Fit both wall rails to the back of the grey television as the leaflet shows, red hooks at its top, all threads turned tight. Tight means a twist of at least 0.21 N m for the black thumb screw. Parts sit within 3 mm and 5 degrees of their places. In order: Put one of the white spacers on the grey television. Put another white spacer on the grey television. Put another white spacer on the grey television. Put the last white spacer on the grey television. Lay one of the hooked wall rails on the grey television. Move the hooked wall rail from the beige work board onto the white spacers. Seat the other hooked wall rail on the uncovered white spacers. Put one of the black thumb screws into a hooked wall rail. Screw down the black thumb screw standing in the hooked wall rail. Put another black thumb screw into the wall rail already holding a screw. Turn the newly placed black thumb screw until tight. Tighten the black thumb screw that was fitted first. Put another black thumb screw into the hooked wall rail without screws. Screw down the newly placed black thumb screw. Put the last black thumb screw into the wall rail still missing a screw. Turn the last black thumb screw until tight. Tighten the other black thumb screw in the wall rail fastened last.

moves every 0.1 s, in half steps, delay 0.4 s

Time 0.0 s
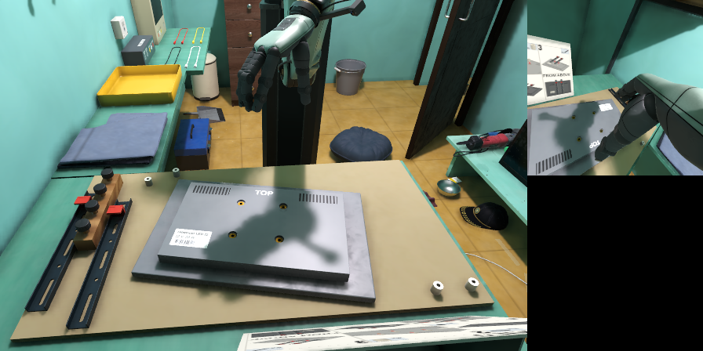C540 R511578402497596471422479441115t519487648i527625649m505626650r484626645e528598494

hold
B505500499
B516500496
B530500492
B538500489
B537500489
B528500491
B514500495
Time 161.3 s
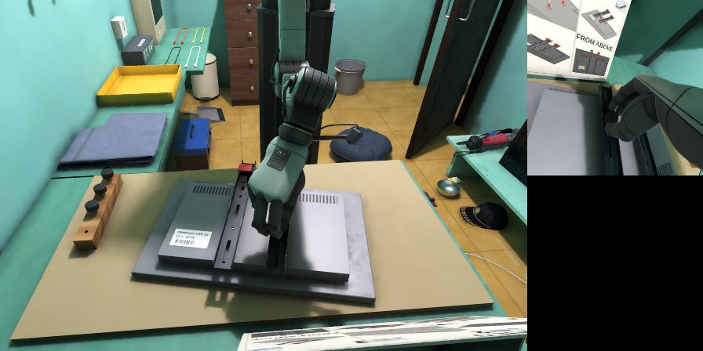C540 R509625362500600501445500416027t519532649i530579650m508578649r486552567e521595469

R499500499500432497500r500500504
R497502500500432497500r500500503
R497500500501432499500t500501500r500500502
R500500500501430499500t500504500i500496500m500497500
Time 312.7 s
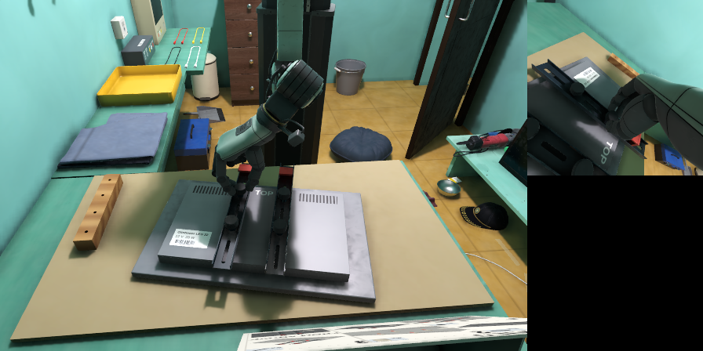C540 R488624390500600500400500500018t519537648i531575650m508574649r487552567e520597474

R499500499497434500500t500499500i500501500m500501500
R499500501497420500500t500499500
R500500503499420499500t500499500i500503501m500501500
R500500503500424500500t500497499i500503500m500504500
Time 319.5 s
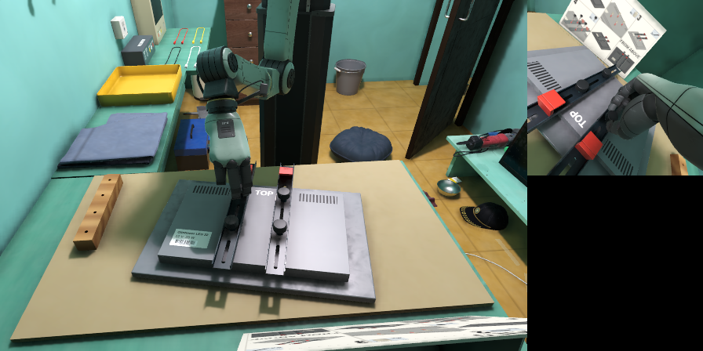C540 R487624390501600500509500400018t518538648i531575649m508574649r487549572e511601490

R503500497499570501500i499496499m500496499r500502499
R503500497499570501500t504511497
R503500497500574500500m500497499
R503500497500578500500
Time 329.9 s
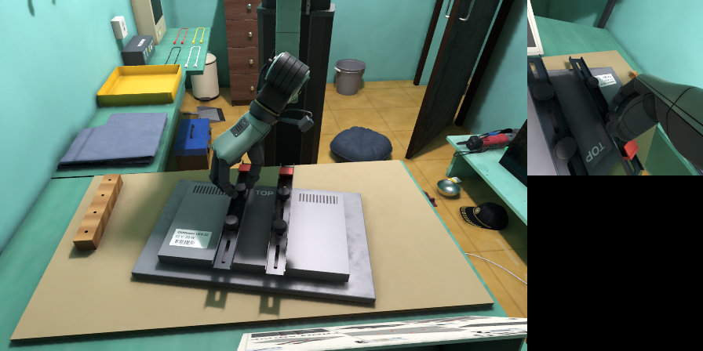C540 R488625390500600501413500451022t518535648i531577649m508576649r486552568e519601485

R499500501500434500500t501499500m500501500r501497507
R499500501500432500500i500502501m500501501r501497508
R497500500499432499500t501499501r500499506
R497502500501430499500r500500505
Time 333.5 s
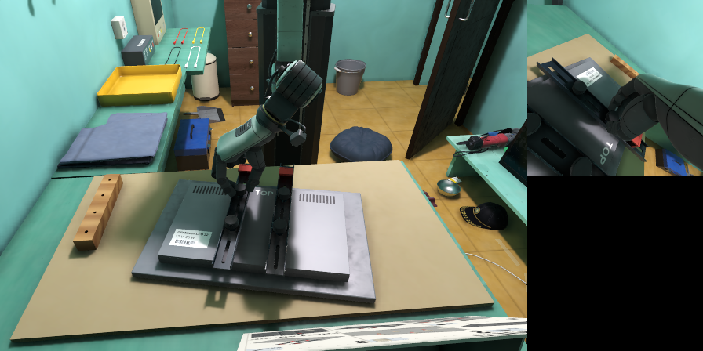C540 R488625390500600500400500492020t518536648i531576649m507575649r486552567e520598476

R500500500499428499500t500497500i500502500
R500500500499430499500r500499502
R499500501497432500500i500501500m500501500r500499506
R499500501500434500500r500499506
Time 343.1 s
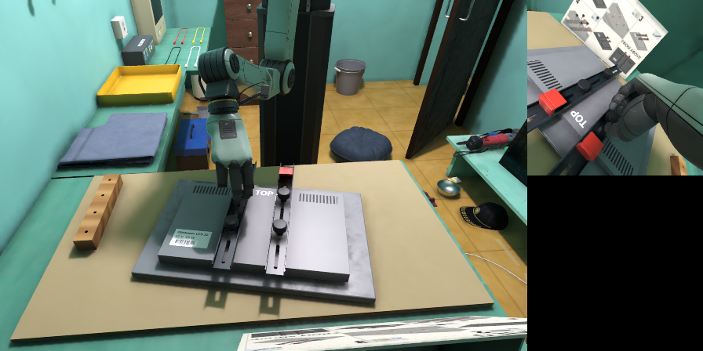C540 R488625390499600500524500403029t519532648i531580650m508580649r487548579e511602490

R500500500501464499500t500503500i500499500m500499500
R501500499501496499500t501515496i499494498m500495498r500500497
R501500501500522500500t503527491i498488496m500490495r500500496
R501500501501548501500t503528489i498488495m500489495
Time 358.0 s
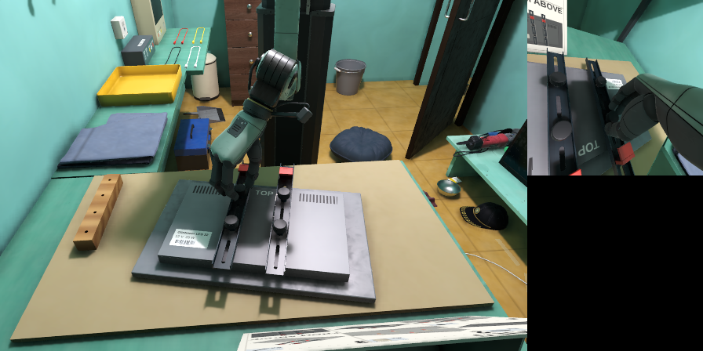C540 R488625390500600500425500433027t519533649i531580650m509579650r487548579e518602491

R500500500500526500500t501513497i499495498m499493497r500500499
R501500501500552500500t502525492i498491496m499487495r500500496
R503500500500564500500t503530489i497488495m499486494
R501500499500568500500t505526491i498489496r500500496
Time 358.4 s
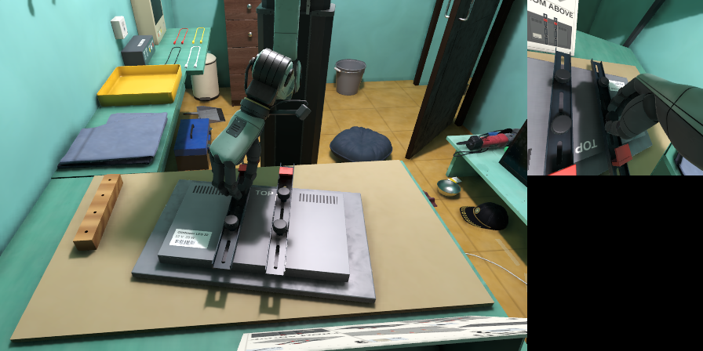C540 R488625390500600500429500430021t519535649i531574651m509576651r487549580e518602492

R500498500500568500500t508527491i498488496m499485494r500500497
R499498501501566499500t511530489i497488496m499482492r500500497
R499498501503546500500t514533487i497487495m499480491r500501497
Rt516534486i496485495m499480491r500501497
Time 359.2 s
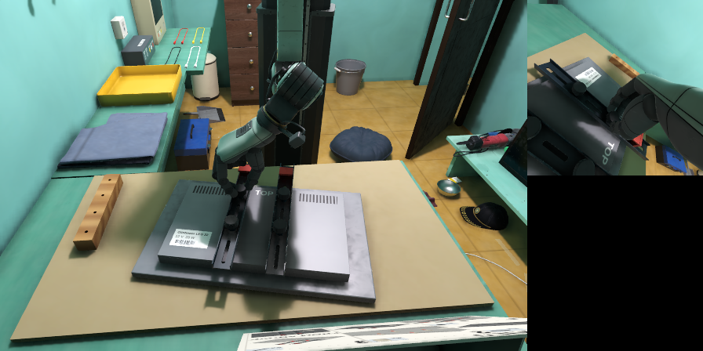C540 R488625389500600500400500500014t510540647i532571649m509575650r487549572e520598475

R499498501501492499500t499500500i500500499m501500500
R500498500500490500500t500499500i500501500m501501500
R501500501500490500500
R501500501500486500500t501500499i500501500m500501499
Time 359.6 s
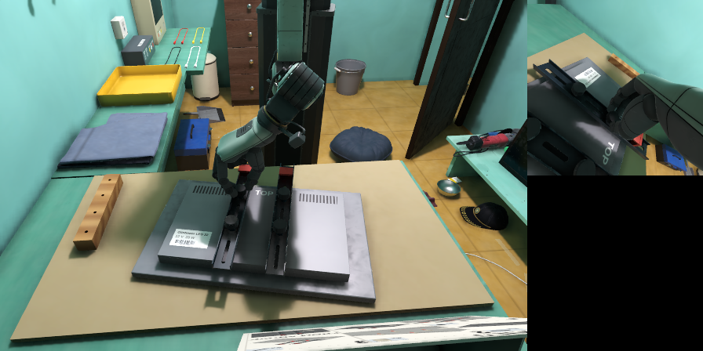C540 R488625389500600500400500499015t511540647i532571649m508575650r487550569e520598475

R500500500500480500500t500498500i500501500m500502500
R500500500500472500500t502494500i499506500m500506500r500499502
R500500500500466500500t506493501i499508500m499506500r500499505
R500500500500462500500t507496501i499506500m499503500r500499506
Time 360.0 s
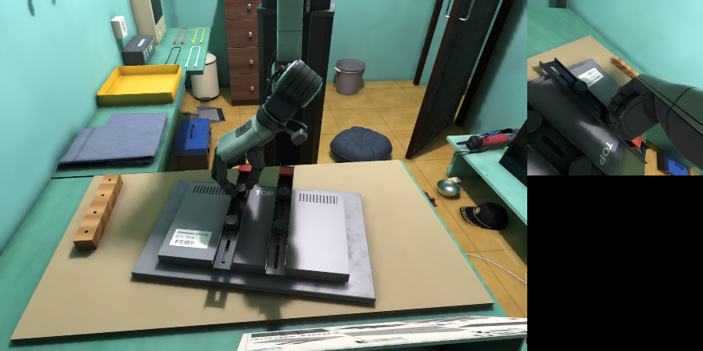C540 R488625390500600500400500491019t510537648i532574650m509577650r487550570e520598477

R499500501500458500500t506499501m499499500r500499506
R499500501499454499500i499500500
R499500501499454499500t502502500r500500503
R500498500499458499500t501505500i500496501m500496500
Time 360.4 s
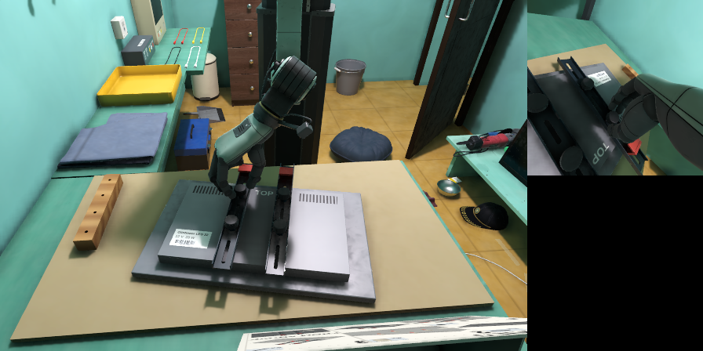C540 R488625389500600500405500469032t514531648i531581650m509583650r487549574e519600482

R500498500500466500500t501505500m500494500
R500500500500480500500t500505500i500495500m500494500
R500502500t500504500i500493500m500494500
Rt500499500i500493500m500499500
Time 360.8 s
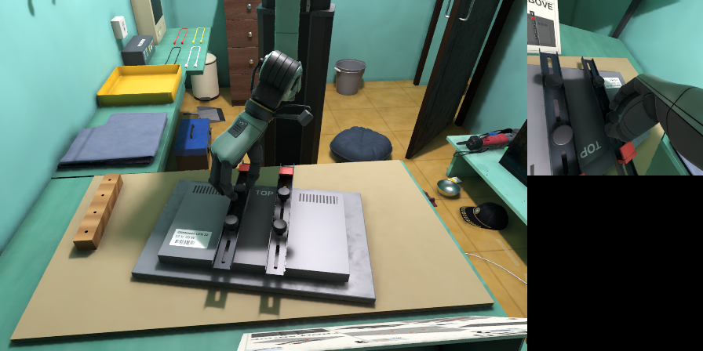C540 R488625390500600500421500439030t519532649i531581650m508581650r487548579e518602489

R500500500500506500500i500493499
R500502500500526500500t501512497i499495498m500493497r500500499
R501502501500552500500t503527491i498490495m499487494r500500496
R501500501500566500500t505538485i497484493m499482491
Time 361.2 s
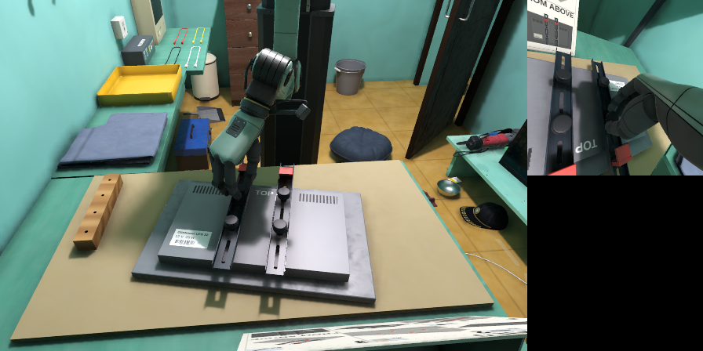C540 R488625390500600500430500429020t519536649i531575651m508575651r487548580e518602492

R500500500500568500500t506531489i497486495m499483493r500500496
R500498500501568501500t508526491i497488496m500485494r500500497
R499498501503566500500t511529489i497488496m499482492r500500497
R500498503501544499500t514533487i497487495m499480491r500500497
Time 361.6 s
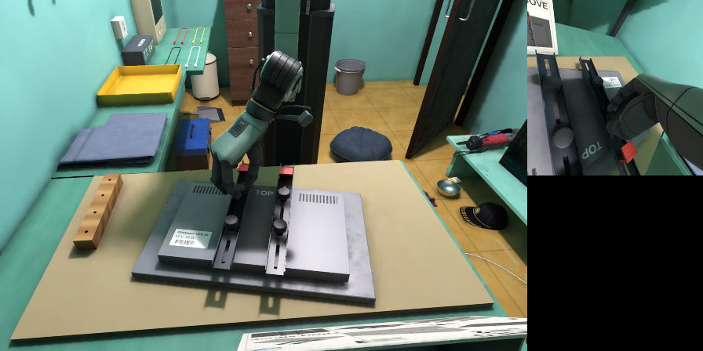C540 R488625390500600500413500450017t517538648i532572650m508575650r487549577e518602489

R500498503500518500500t516535486m498479490r500501497
Rt518534486i496487495r500501497
Rm498478490r500501497
Rt516529490i496488496m500482492
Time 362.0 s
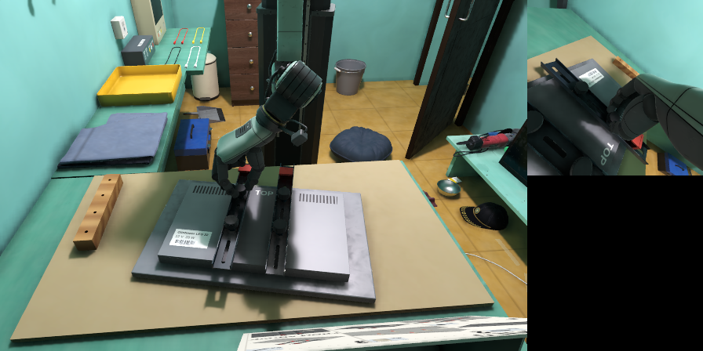C540 R488625389500600500400500496014t510539647i532569649m508576650r487549573e520598477

R499498504501498499500t507512497i498495498m501492497r500500501
R499498504501494499500t500499500i501500500m501500500
R499500504501490499500m500501500
R500500503500488500500i500500499
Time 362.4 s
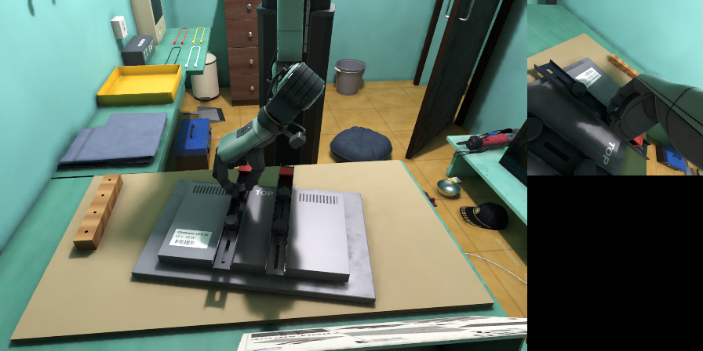C540 R488625389500600499400500500013t511540647i532570649m506575650r487550569e520598475

R501500501500484500500t500500499i499500500m500501500
R500500500501478499500t500499500i499501500m500503500
R499500501500472500500t502494500i499506499m500506499r500499502
R500500503500466500500t506492501i498509499m500506499r500499505
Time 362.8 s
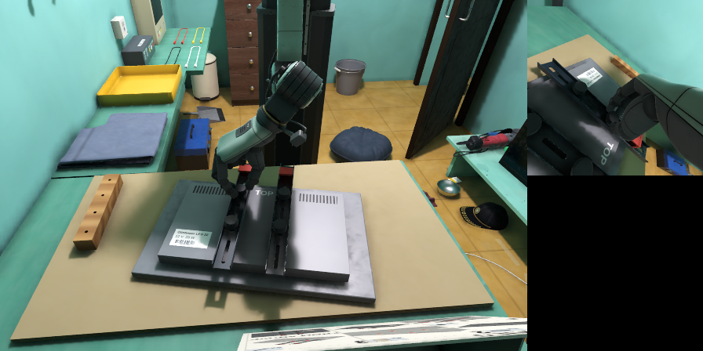C540 R488625389500600500400500494018t511537648i534571650m508577651r487550570e520598476

R501500501500460500500t507495501i498510500m500502500r500499507
R500500500499456499500i499504501r500500506
R499500499499456499500t503501501m500498500
R499500501500456500500i500501501r500500502
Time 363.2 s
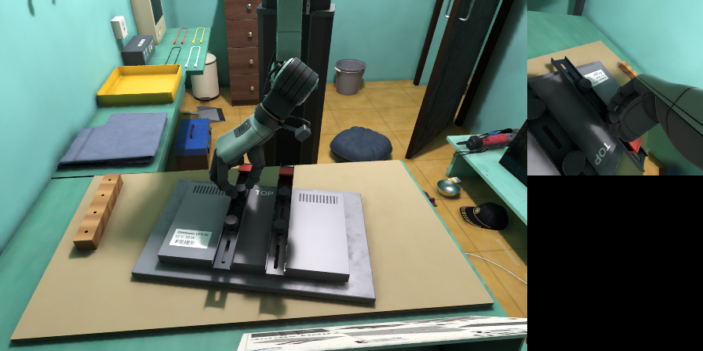C540 R488625390500600500403500476026t512534647i533576649m508581650r487549572e519599480

R499498501500458500500t502505500i500498500m501495499
R500498500497464500500t501506500i500495500m501495500
R500500500497478500500t501506500i500494500m500495500
R500500500500494500500t500504500i500495500m500495500
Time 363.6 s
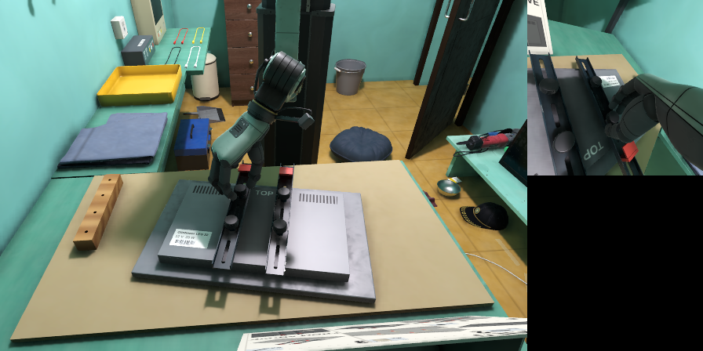C540 R488625390500600500416500446032t518531649i531582650m508582650r487549579e518601487

R500500500500502500500t500499500i500495500m500495500
R500502500500506500500i500494500m500500499
R500500500500526500500i500494500m500501499
R501500499500552500500t501512497i499496499m499494498r500500499
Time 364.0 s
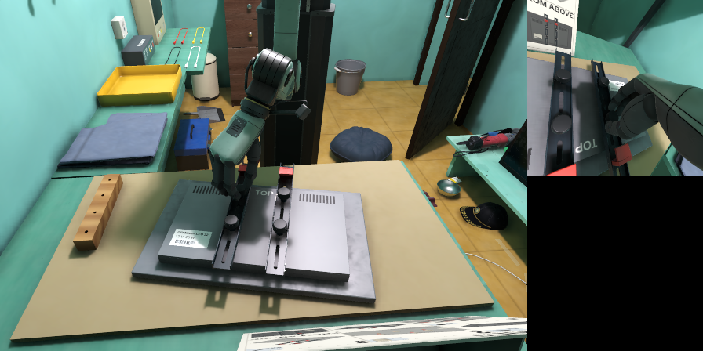C540 R488625390500600500430500429022t520536649i531578650m508577650r487548579e518602493

R501502499500564500500t502525492i497490496m499487496r500500497
R500500500500566500500t504536486i496484493m499481493r500500496
R499500501501568499500t506531489i497487495m499483493r500500496
R500500503503566500500t508528490i498489495r500500497
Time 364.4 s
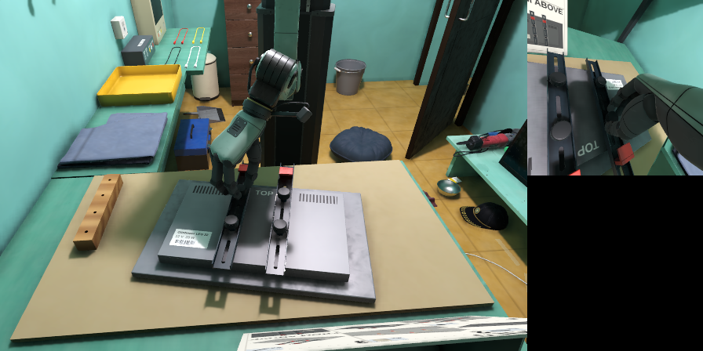C540 R488625390500600500420500440021t519534649i532573651m508576650r487548579e518602491

R499500504503546500500t511531488i498488495m499481491r500500497
Rt514534486i497487495m499479490r500500497
R500498506t516534487m499478490r500501497
Rr500501497
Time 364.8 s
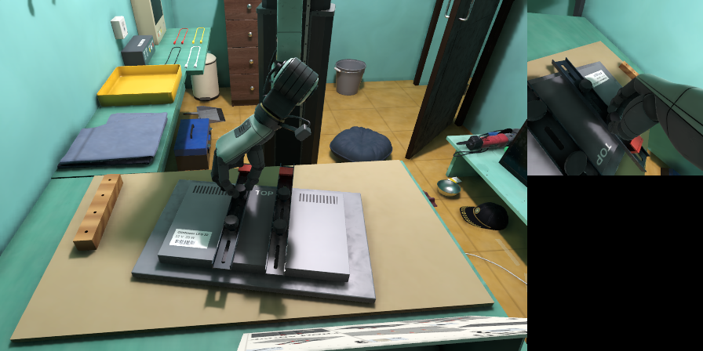C540 R488625389500600499401500486016t513538648i531570649m508576650r487548575e519599480

Rt514529490i497489496m499481492
R500500506500500500500t506513497i499496499m499492497r500499500
R500500506500496500500t500500499i500501500m499500500r500499502
R499500504501492499500t500499500
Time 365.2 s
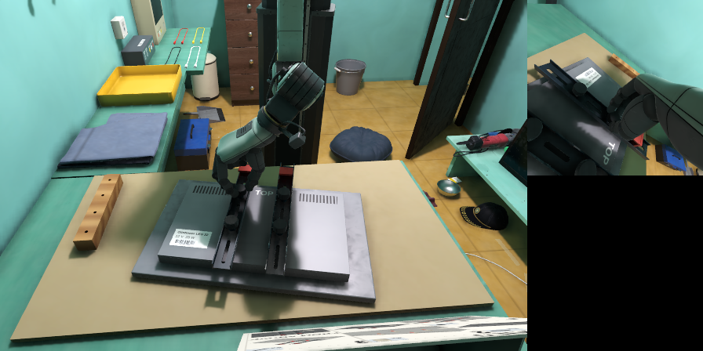C540 R488625389500600500400500500015t511539647i531570649m508576651r487549571e520597474

R499500504501490499500i499501500m500500499
R500500503500488500500t501500500m501501500
R500500503500484500500t500499500i500501500m501503500
R501496501501480499500t502494500i500506499m500505500r500500502
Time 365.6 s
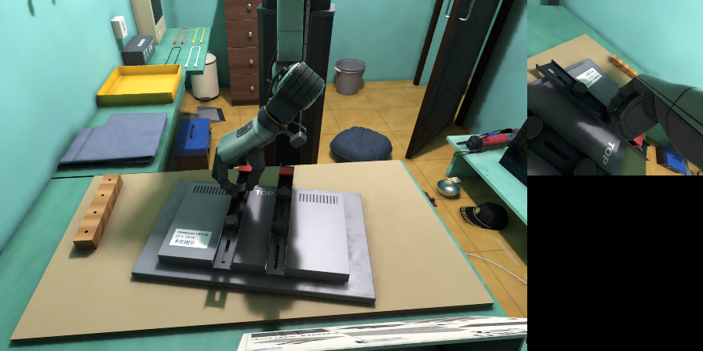C540 R488625389499600500400499497018t511538647i532571649m508578651r487548571e520598475

R500492500500476500500t505491500i500511499m500507499r500500505
R500488500499468499500t506494501i499511500m500504500r500500506
R500484497499462499500t505497501i499505501m500501500r500500505
R496480486500458500500
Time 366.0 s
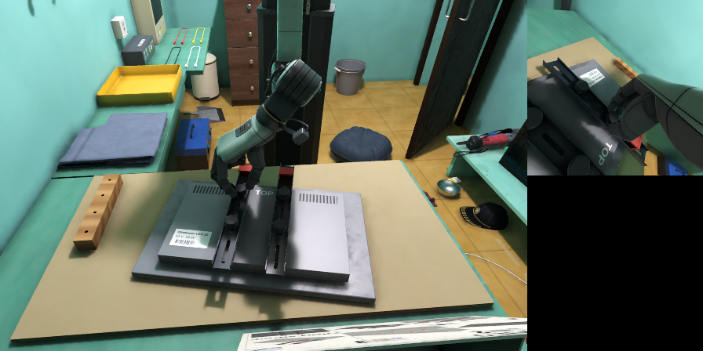C540 R488625389500600500401500487022t512536648i532574650m508579651r487548572e520599477

R494482471500454500500
R493488448500452500500i500499500r500500501
R489494428500452500500
R486498423499456499500t501501500
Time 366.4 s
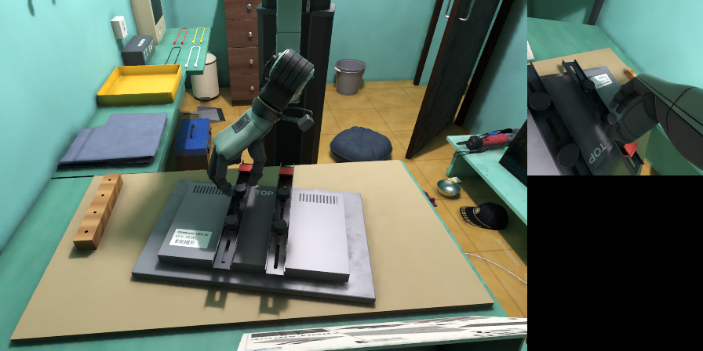C540 R488622389500600500407500463037t518528649i531585650m508584650r487548578e519600482

R488500427497462500500
R490500442497472500500
R494498462497482500500
R498500482
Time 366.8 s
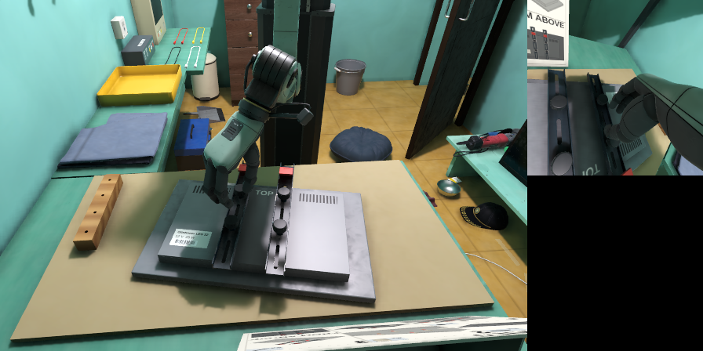C540 R486620376500600501427501432037t519528649i531584650m508584650r487548579e516599478

R500500494499498499500
hold
hold
R501510501t500501500m500498500
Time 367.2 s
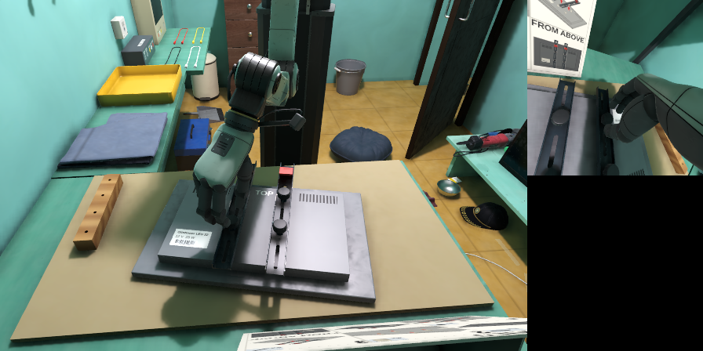C540 R484620365500600500441500419036t519529649i531584650m508584650r487548580e513596470

R501518501t500503499i500499500m500498499
R500520500t501507499i500497500m500496499r500500498
R501518499t500501500i500499500m500498500r500500501
R500516500t500502500i500496500m500496500r500500501
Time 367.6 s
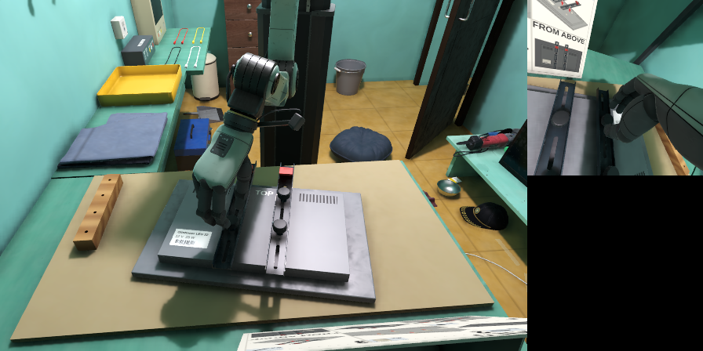C540 R484620365500600500441500419036t519529649i531584650m508584650r487548580e513595470

R500510500t500502500i500495500m500496500
R500504500t500503500m500495500
R500502500500502500500t500503500i500495500m500495500
R500500500500504500500t500503500i500495500m500499500
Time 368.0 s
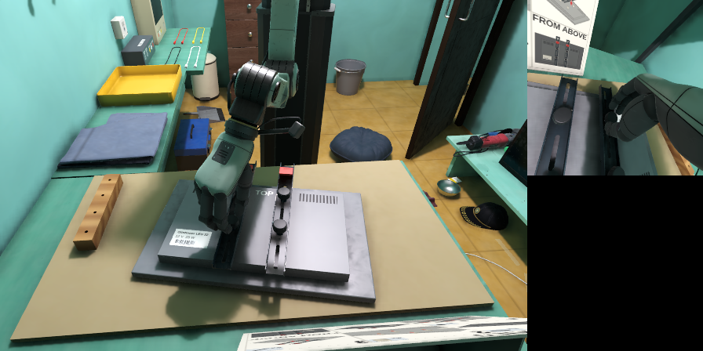C540 R485624365500600500441500419029t520533648i531582650m508580650r487548579e513596472

R500500500500508500500t500498500i500495500m500501500
R500500500500532500500t499500500i500499500m500499500
R501500501500556500500t501513497i499495498m500492498r500500498
R501500501501568501500t502523493i498490496m499488495r500500496
